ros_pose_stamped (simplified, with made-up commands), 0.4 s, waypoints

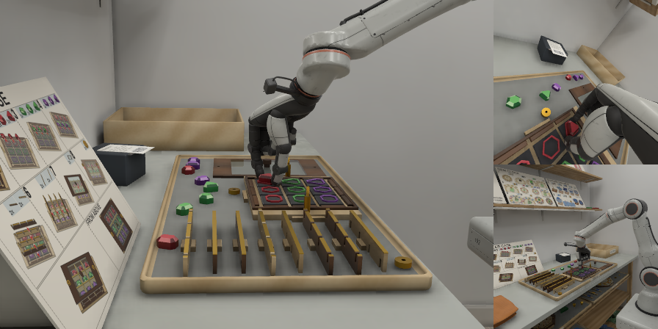R 637 -125 54, 3 -3 -100, 47 -88 4, 22, tips 20 35 177, 21 95 178, 10 62 97, -14 58 86, -31 56 79. Base. Camera 765 954 332, -7 -97 -23, -100 7 2
pose: {position: {x: 0.6369, y: -0.1249, z: 0.0537}, orientation: {x: 0.970, y: 0.244, z: 0.010, w: 0.018}}
gripper: {position: 0.0222}
thumb: {thumb_x: 0.0200, thumb_y: 0.0352, thumb_z: 0.1768}
index: {index_x: 0.0210, index_y: 0.0951, index_z: 0.1782}
middle: {middle_x: 0.0095, middle_y: 0.0624, middle_z: 0.0965}
ring: {ring_x: -0.0137, ring_y: 0.0585, ring_z: 0.0863}
little: {little_x: -0.0306, little_y: 0.0563, little_z: 0.0785}
base: {forward: 0.0000, left: 0.0000, turn_left: 0.000}

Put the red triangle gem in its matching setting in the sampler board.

pose: {position: {x: 0.6366, y: -0.1245, z: 0.0647}, orientation: {x: 0.969, y: 0.246, z: 0.010, w: 0.018}}
gripper: {position: 0.0230}
thumb: {thumb_x: 0.0222, thumb_y: 0.0343, thumb_z: 0.1763}
index: {index_x: 0.0207, index_y: 0.0959, index_z: 0.1781}
middle: {middle_x: 0.0091, middle_y: 0.0623, middle_z: 0.1010}
ring: {ring_x: -0.0143, ring_y: 0.0589, ring_z: 0.0919}
little: {little_x: -0.0301, little_y: 0.0549, little_z: 0.0831}
